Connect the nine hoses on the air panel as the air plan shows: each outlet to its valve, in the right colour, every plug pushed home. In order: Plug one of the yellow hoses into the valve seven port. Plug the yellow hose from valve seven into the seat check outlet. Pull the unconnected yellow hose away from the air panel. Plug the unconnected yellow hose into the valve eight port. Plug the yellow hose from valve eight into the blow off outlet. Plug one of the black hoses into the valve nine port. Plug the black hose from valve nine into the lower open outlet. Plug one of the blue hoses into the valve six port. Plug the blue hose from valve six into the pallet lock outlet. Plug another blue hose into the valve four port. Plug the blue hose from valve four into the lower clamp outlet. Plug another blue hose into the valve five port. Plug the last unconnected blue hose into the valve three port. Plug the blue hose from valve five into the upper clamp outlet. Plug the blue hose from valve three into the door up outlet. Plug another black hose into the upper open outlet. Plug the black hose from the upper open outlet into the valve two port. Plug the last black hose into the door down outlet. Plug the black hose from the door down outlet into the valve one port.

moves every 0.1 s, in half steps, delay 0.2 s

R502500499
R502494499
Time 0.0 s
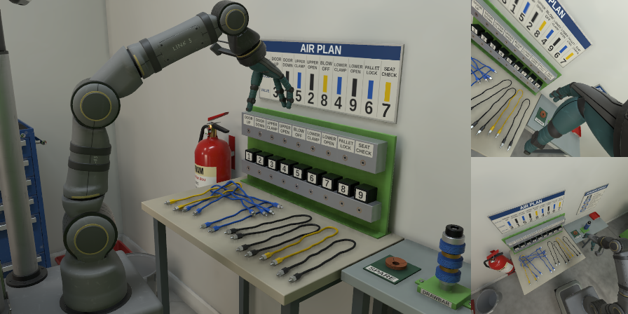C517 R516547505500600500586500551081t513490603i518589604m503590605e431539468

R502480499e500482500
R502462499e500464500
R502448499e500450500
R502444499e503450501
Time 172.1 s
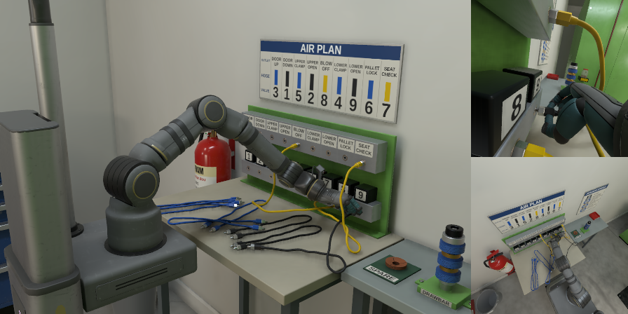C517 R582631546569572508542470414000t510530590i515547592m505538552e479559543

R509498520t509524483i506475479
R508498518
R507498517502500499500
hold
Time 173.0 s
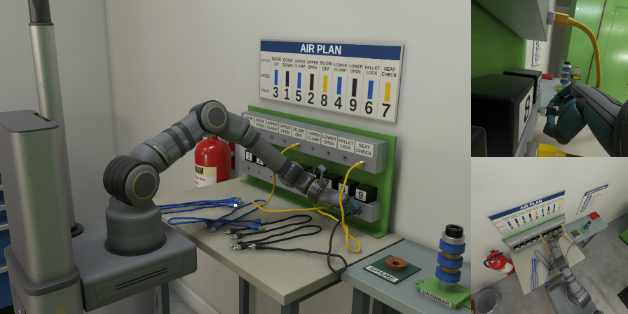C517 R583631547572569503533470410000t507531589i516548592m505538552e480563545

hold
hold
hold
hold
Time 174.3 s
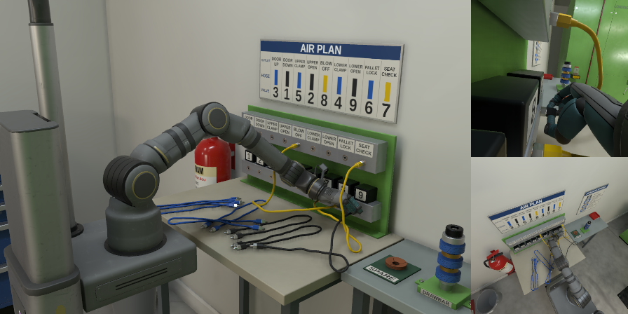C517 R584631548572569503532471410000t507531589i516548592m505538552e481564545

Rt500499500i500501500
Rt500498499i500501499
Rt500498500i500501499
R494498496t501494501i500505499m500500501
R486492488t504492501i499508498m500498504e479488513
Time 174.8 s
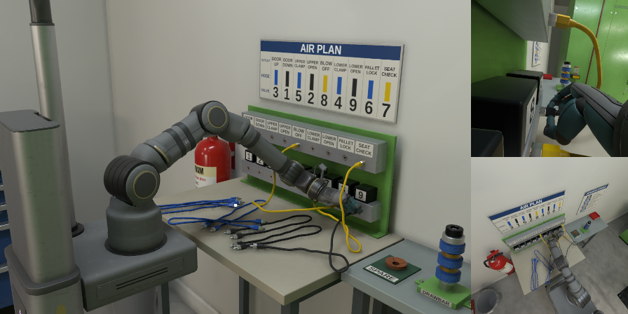C517 R583631548572569503532471410002t506529589i515551593m505538552e480563545

R474482479t505494501i499508498m500500507e456482529
R461470473t505497501i499503500m500501506e435478540
R438466487t504499501m500500505e419472540
R420464505m500499504e411468535
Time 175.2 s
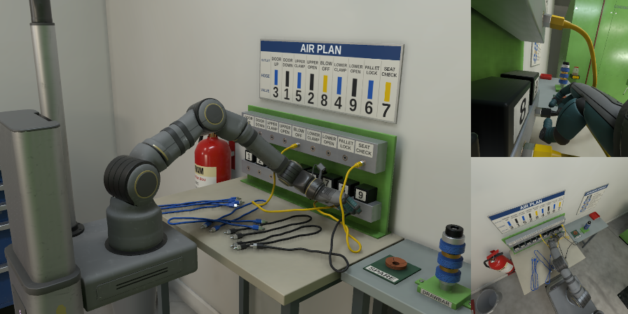C517 R581630546572569503532471410012t510522590i514558591m505536556e477561547

R403470517i500499500e399470534
R398472515m500500501e394474527
R418462502498496501500e404474514
R445446488499488503500e418466495
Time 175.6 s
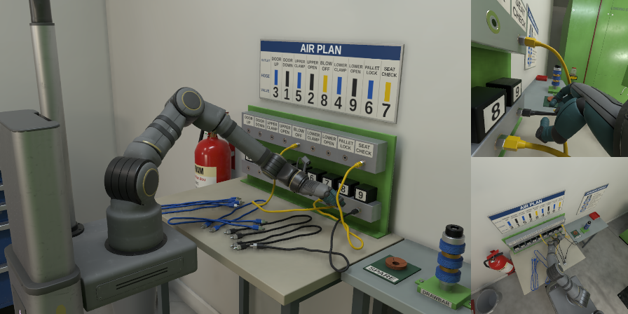C517 R568624546572569504532471410013t514521591i514558592m505536562e461556554

R463432474498470510500e427444470
R465428469497452519500e429428445
R462436466492438527500e436426431
R462450466486430530500e446444438
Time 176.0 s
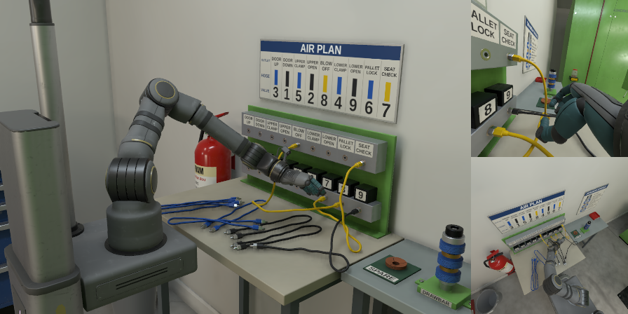C517 R555615545571570509540471413013t514521591i514558592m505536562e445549554

R463466468480428530500e451488486
R462474471477428529500e466506506
R464474476475424523500e486498497
R467478477476422521500e510476468
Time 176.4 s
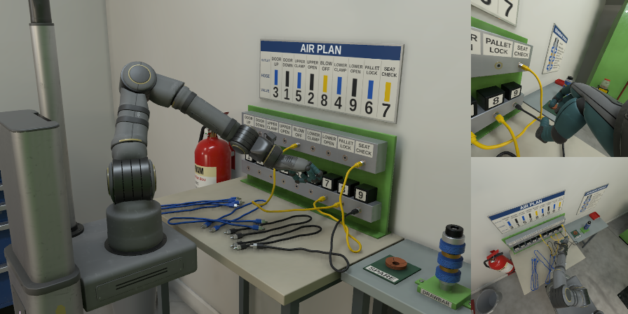C517 R548606540549583529576476440013t514521591i514558592m505536562e434540545

R468486476478420516500e527462450
R468494476479418513500
R467500479484416509500
R469504478486416508500
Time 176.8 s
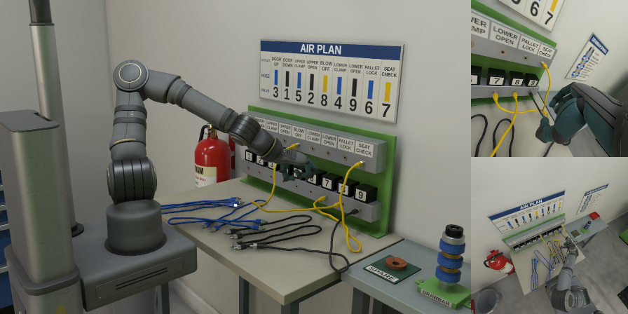C517 R540602536522592532597482486013t514521591i514558592m505536562e433537541

R470512480492416508500
R471516482495416509500
R473516483498422510500e572490435
R476518484499426509500e578514489
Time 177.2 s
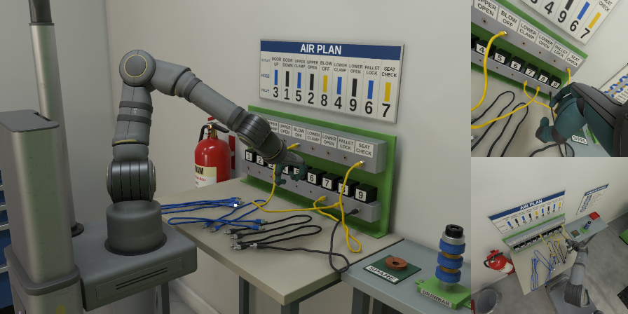C517 R533604532500596528592489538013t514521591i514558592m505536562e442530528

R474530485501428513500
R475542487502426516500
R474556485501426517500
R475568487499426518500
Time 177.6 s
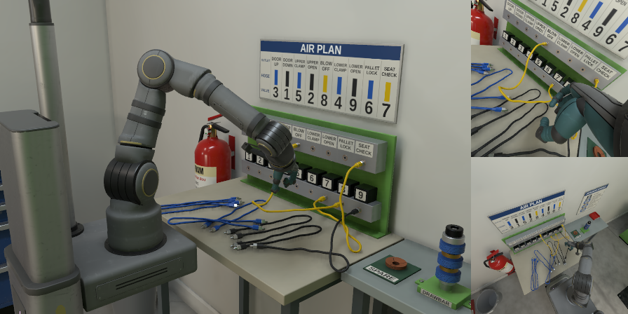C517 R527607529482596523564494577013t514521591i514558592m505536562e456531522

R476582489497436514500
R479592491497454508500
R485590495499474503500
R490578498
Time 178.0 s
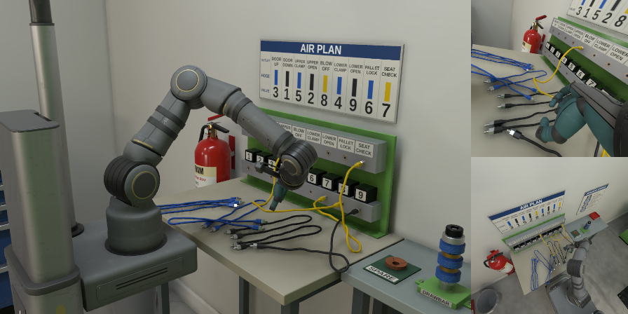C517 R522619526465593510523499597013t514521591i514558592m505536562e473541527

R497554497
hold
hold
R500500500
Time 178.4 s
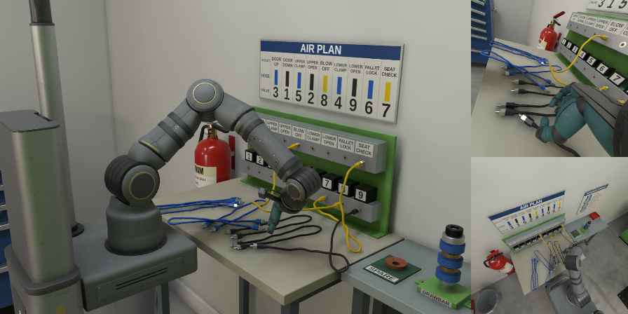C517 R519634525462593505512499599013t514521591i514558592m505536562e480549529

hold
hold
R494510502506500500500
R487526505518504497500
R479542507527506497500
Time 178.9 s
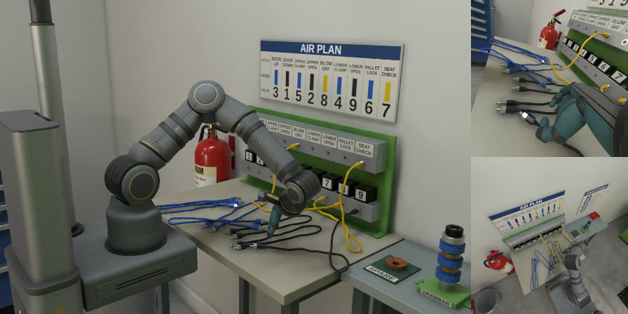C517 R519635525463593505512499599013t514521591i514558592m505536562e481549529

R475548508531508496500
R479544507524508496500
R488536503514504498500
R496526500
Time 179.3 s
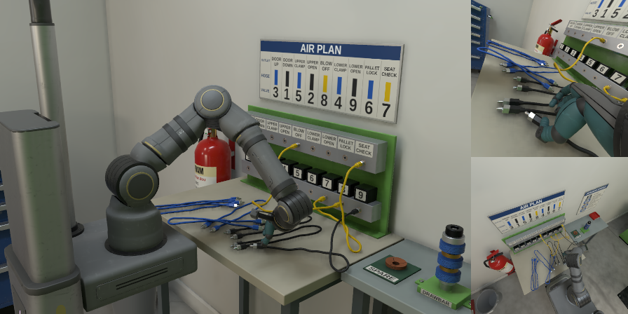C517 R516642527465591521515483597013t514521591i514558592m505536562e484552527

R500518500502500499500
R500508496
R498504490496500500500
R498504486488498503500
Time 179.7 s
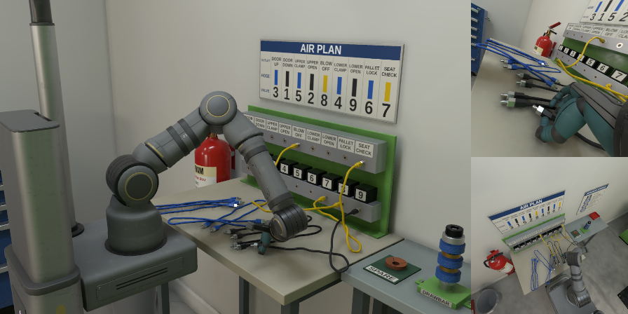C517 R515646527466591526516479596013t514521590i514558592m505536562e488555526

R498504484478494505500
R498504484474494505500e486498528
R499504487471494503500t499497501
R499504492477496503500
